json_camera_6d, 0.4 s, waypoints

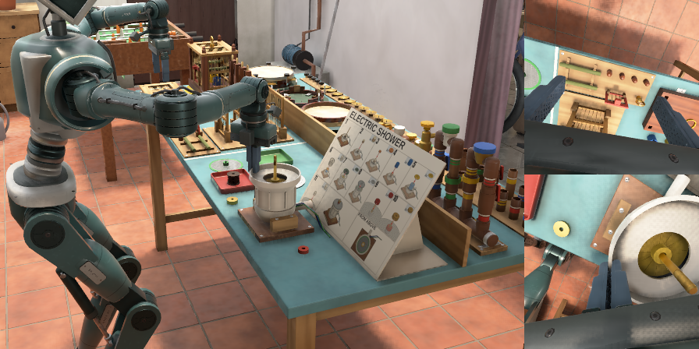R -22 -18 1633, 0 91 41, 88 20 -43, 2. L -334 -335 2085, 0 91 41, -39 -37 84, 110. Base. Camera 791, 0 -91 -41
{"right": {"position": [-0.022, -0.018, 1.633], "rotation": [0.476, -0.363, 0.801, 0.880, 0.196, -0.433], "gripper": 0.002}, "left": {"position": [-0.334, -0.335, 2.085], "rotation": [-0.921, 0.162, -0.355, -0.390, -0.372, 0.842], "gripper": 0.110}, "base": [0.000, 0.000, 0.000]}

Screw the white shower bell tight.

{"right": {"position": [0.008, -0.029, 1.656], "rotation": [0.912, -0.168, 0.374, 0.410, 0.367, -0.835], "gripper": 0.000}, "left": {"position": [-0.334, -0.335, 2.085], "rotation": [-0.921, 0.161, -0.355, -0.390, -0.372, 0.843], "gripper": 0.110}, "base": [0.000, 0.000, 0.000]}
